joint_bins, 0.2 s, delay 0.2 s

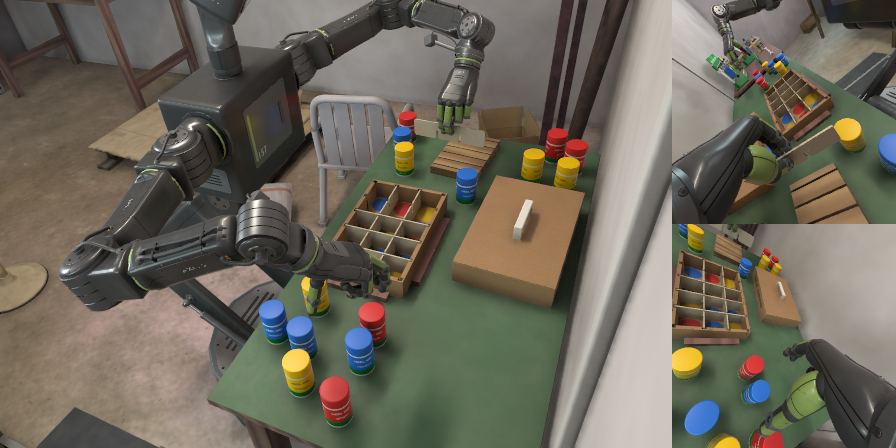R joints 93 77 -73 96 111 -77 -29, 451 -361 182, 0 0 -100, 65 76 0, 96, tips 15 -12 123, 24 105 124, 6 106 125, -10 40 67, -22 39 60. L joints 109 62 -103 95 135 -73 -66, 437 232 141, 0 -6 -100, 6 100 -6, 0, tips 15 -41 124, 24 -53 126, 6 -54 125, -10 -40 58, -22 -41 53. Torso joints 308. Base. Camera 750 -857 821, -39 65 -65, 89 44 -10

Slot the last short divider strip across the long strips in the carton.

128 128 128 128 128 128 128 255 128 128 128 128 128 128 128 128 128 128 128 128 128 128 128 129 115 128 146 119 150 155 0 128 128 128 128 128 128 128 128 128 128 127 127 128 128 128 129 128 128 128
